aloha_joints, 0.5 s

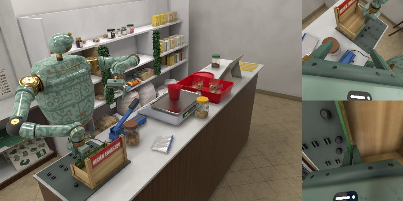R joints 65 47 -84 97 99 -96 -10, 439 -248 60, 0 -1 -100, 100 0 0, 4. L joints 88 57 -81 132 100 -62 31, 388 90 307, 31 -62 -72, -90 -45 0, 110. Torso joints 529. Base. Camera 1422 -816 942, -56 70 -44, 79 61 -5
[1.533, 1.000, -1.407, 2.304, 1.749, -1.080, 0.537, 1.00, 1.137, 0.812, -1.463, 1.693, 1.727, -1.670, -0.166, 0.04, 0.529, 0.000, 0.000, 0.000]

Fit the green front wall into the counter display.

[1.533, 1.000, -1.407, 2.304, 1.749, -1.080, 0.536, 1.00, 1.137, 0.812, -1.464, 1.696, 1.726, -1.670, -0.163, 0.26, 0.529, 0.000, 0.000, 0.000]
